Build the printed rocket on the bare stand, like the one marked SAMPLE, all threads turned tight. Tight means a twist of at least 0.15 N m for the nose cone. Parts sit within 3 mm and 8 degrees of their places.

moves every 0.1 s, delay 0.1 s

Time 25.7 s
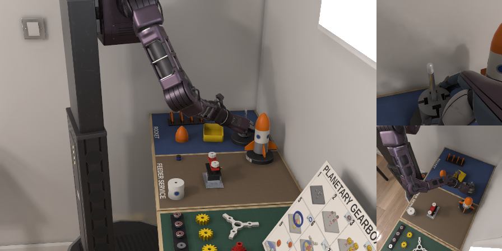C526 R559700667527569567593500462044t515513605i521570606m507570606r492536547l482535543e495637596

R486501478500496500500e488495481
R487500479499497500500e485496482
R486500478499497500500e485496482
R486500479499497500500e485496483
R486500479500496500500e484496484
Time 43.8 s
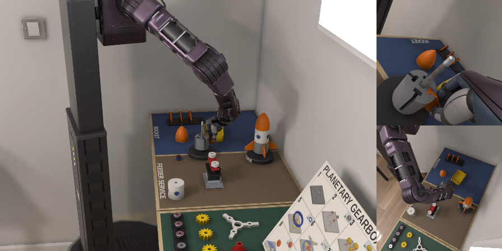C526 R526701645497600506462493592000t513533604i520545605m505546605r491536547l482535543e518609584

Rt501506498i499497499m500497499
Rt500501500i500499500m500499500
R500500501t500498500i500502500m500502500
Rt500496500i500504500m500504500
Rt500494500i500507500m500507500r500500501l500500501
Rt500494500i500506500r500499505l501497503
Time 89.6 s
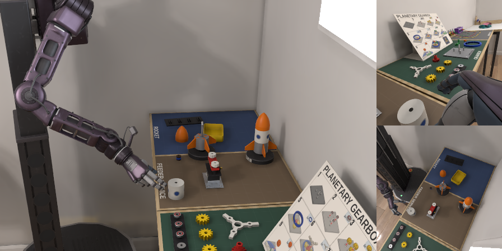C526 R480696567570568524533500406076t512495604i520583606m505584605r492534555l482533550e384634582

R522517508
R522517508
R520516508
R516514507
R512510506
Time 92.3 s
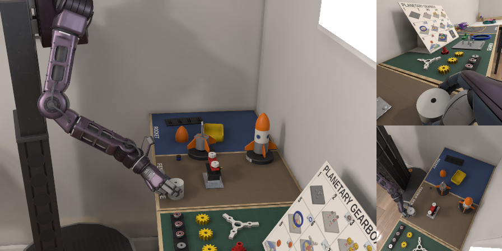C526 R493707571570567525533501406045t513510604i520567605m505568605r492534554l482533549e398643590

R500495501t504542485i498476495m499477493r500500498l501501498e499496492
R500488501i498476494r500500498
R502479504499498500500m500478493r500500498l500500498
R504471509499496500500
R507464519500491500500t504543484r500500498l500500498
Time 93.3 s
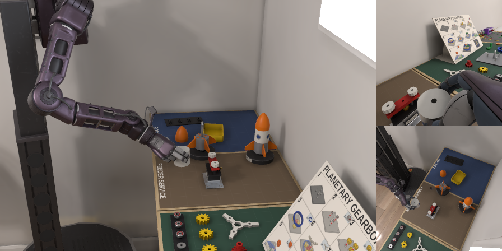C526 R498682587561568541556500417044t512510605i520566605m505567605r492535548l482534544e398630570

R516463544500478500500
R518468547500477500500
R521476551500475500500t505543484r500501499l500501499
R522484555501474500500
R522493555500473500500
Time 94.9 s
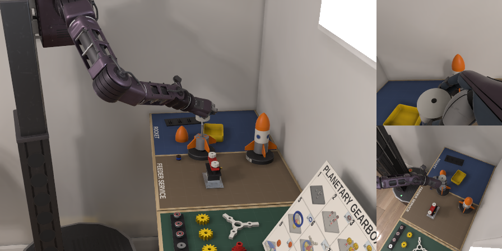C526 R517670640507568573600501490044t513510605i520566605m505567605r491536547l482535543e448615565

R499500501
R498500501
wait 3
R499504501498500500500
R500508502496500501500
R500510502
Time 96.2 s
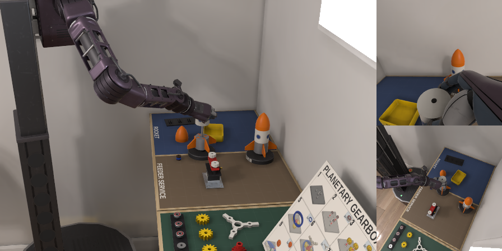C526 R517674640506570571600501490044t513510605i520566605m505567605r491536547l482535543e448618567

hold
hold
R500505501
R500513501500499500500
R500520501500498500500
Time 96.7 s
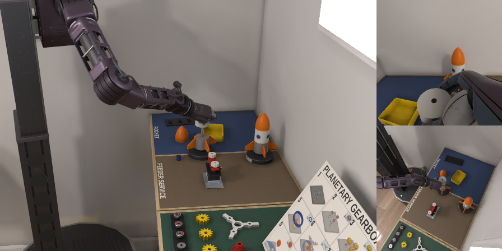C526 R516677640506570571600501490044t513510605i520566605m505567605r491536547l482535543e448618567

R499523501
R499523501500498499500
R499520501
R500515501
R500510501
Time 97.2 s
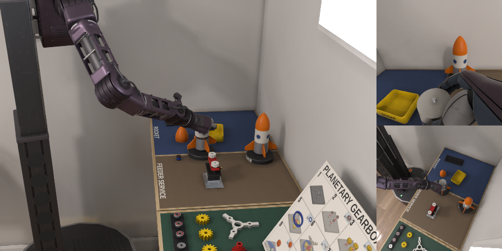C526 R516687640504570571600501493044t513510605i520566605m505567605r491536547l482535543e448623572

R500505500499500500500
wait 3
Rt501524495i499488498m499489497
Rt499500500i500500501m500499500
Rt500498500i500502500m500502500
Rt500496500i500504500m500504500
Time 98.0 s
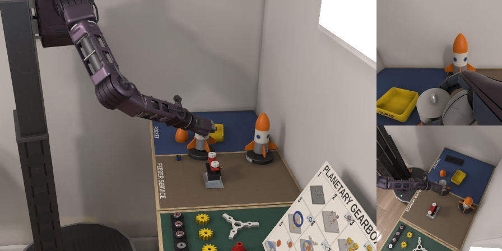C526 R517689640504570571600500494045t513509605i520567605m505568605r491536547l482535543e448625573

Rt500490499i500510499m500510500r500500501l500500501
R499500501t499482498i499520499m500520500r500497503l501497503
Rt499487499i500514500m500514500r500498505l500499503
Rt499494500i500506500m500506500r500499503l501498505
Rt500501501i500498500r500500502
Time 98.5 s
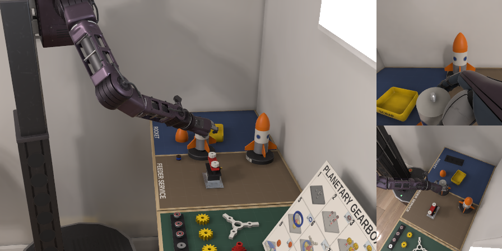C526 R517689640504570571600501493074t513496604i520583606m505582605r491534549l482534544e448625573

R499496498r500501503l501499503
R499491492
R498482487499499500500t500501500r500500503l500500501
R496473485497499500500l500500501
R492465496492497500500e510466478
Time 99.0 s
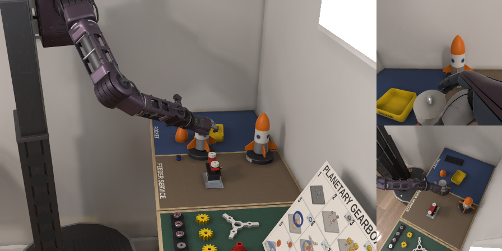C526 R516686637504571571600501494077t513494604i520584605m505584605r492534554l482533549e448622570

R487461515486494500500r500500501e519465486
R483463533479491500500e525474499
R479470545475490500500e527491514
R477487549473489499500e527509529
R478507549473489498500
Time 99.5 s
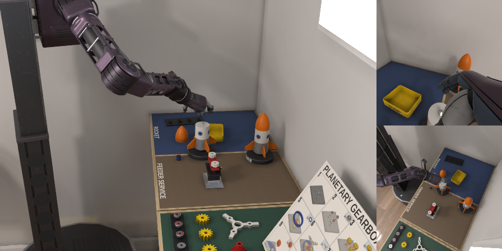C526 R510670644498586551600500503077t513494604i520584605m505584605r492534555l482533550e456610566

R480526545475490497500
R482538540478491497500
R484541534481492497500
R487538529484494497500
R489530522488495497500
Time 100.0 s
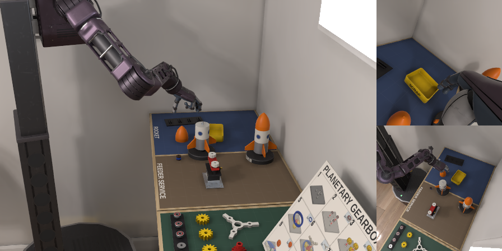C526 R501680662497599516598500518077t513494604i520584605m505584605r492534555l482533550e463624588

R492521516492497497500
R495512509495498498500
hold
R499501502
Re503498499
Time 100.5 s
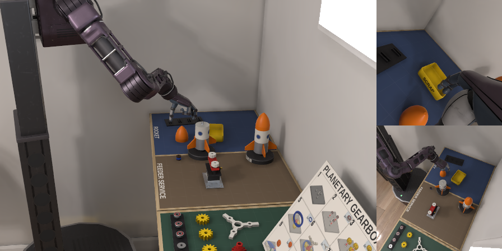C526 R498691670500600500597500525077t513494604i520584605m505584605r492534555l482533550e462630599

R499500501
hold
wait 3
R499500500
hold
hold
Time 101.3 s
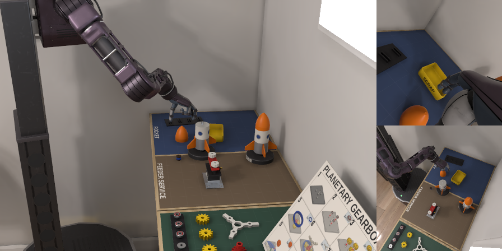C526 R498691670500600500597500525077t513494604i520584605m505584605r492534555l482533550e463630599

hold
R499508500
R499517500
R499526500
R500528500
R500529500
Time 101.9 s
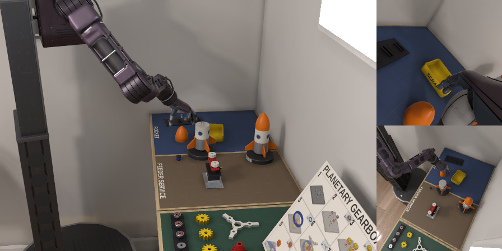C526 R498698670500600500597500525077t513494604i520584605m505584605r492534555l482533550e461632600

R499527500
R499523501
R499517500
R499510500
Re502499502
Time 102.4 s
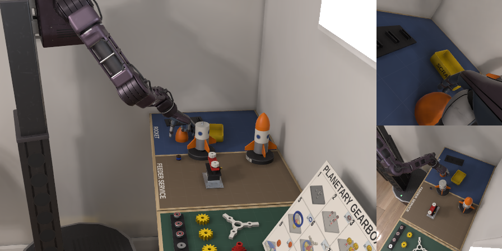C526 R498709670500600500597500525077t513494604i520584605m505584605r492534555l482533550e458636605

hold
R500499501
hold
Rt500506500i500495500m500495500
hold
Ri500495500m500495500
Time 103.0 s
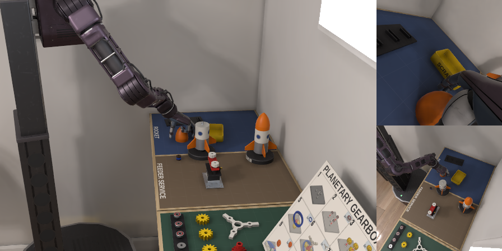C526 R498710670500600500597500525075t513495604i520583605m505583605r492534555l482533550e458635605

Rt500505500i500495500m500495500
Rt500506500i500495500m500495500
Rt500506500i500495500m500495500
Rt500505500i500495500m500495500
Rt500505500i500495500m500495500
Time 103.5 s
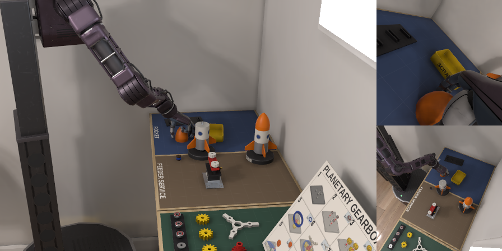C526 R498710670500600500597500525057t513505604i520574605m505575605r492534555l482533550e458635605

Rt500505500i500495500m500495500
Rt500505500i500495500m500495500
Rt500499500i500495500m500495500
Rt500501500i500499500m500499500
Rt501517498i499493499m500493498r500500499l500500499
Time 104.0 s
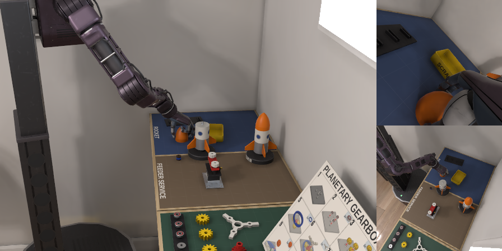C526 R498710670500600500597500525047t513509604i520569605m505569605r492534555l482533550e458635605

Rt503535492i499486498m500487496r500500497l501500498
Rt504544485i498479496m499481494
Rm499481494l501500498
R500496501t504542484i498476495m500478493r500500498l501500498
R500489501i498476494r500500498
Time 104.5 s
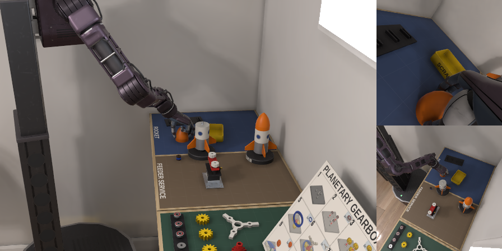C526 R498710670500600500597500525043t513512604i520568605m504568605r492534553l483533548e458635605

R501478499500499500500r500500498l500500498
R502469496500497500500
R506460491500493500500t505542483m499478493r500500498l500500498
R510452486500489500500e518471468
R513448480500485500500e520463463
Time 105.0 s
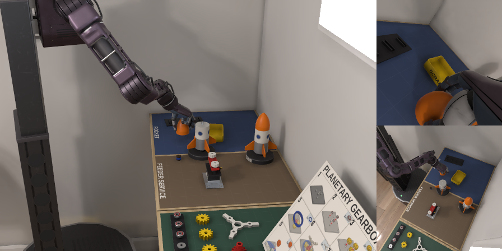C526 R498701669500600500596500527042t512512605i521567605m506567605r492534550l482533545e461631599

R515448477500483500500r500501498l500501499e518458461
R518453472500479500500
R522461466500474501500
R524474461500471501500
R525486460500471501500
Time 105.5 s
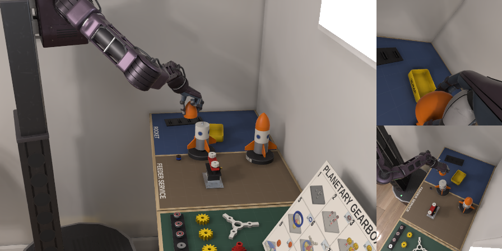C526 R507676656500600500582500557042t512512605i521567605m505567605r492534548l482534544e469611581

R522496466500476500500
R517500475500482499500
R510501486500489499500
hold
R500500499
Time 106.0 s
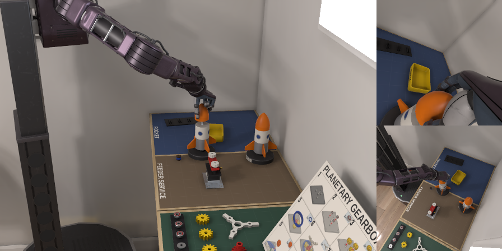C526 R516673641500600500557500582042t512512605i521567605m505567605r492535548l482534544e471597573

hold
hold
R499505501499500501500
R500509502
R499511502
R499509501
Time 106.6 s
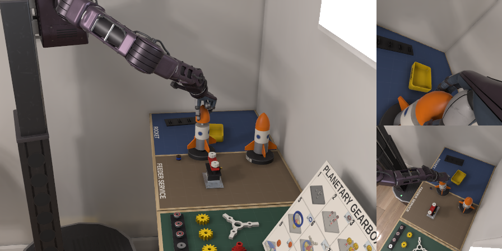C526 R517674641500600500556501583042t512512605i521567605m505567605r492535548l482534544e471598574

R499505500
hold
hold
hold
hold
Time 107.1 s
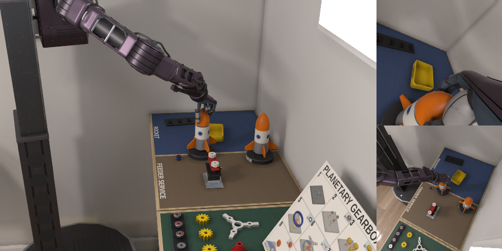C526 R517678641499600499556501583042t513512605i521567605m505567605r492535548l482534544e471599575

R499501501499510500500
R499501501499523500500t506543483r499501499l500501499
R499502501499539500500
R500503501499549499500
R500503500499556499500e493530514
